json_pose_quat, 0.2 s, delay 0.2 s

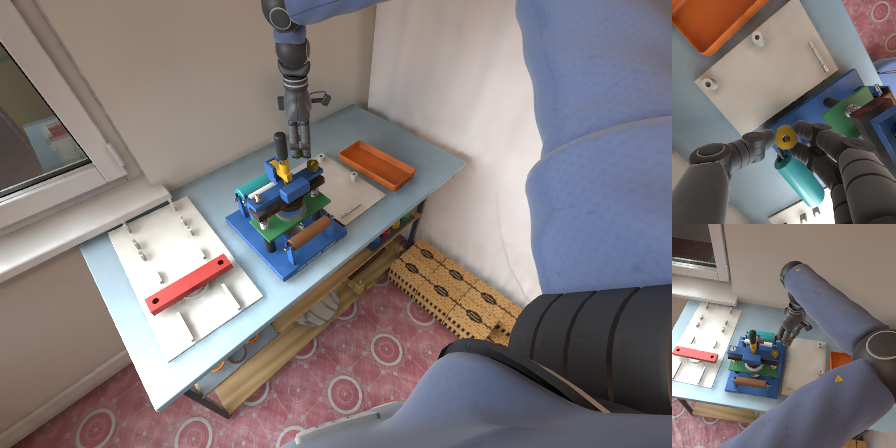R 830 -270 199, -1 1 -100, -93 37 2, 19, tips 0 -21 176, 15 21 178, -15 19 178. Base. Camera 127 -39 715, 59 -28 -76, -44 -90 0
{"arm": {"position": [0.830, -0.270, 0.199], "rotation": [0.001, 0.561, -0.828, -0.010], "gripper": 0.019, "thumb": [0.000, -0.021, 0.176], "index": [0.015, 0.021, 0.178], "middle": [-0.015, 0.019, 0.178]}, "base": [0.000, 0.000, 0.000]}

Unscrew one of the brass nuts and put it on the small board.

{"arm": {"position": [0.816, -0.331, 0.117], "rotation": [-0.001, 0.566, -0.825, -0.006], "gripper": 0.004, "thumb": [0.000, -0.012, 0.173], "index": [0.015, 0.013, 0.176], "middle": [-0.015, 0.013, 0.176]}}
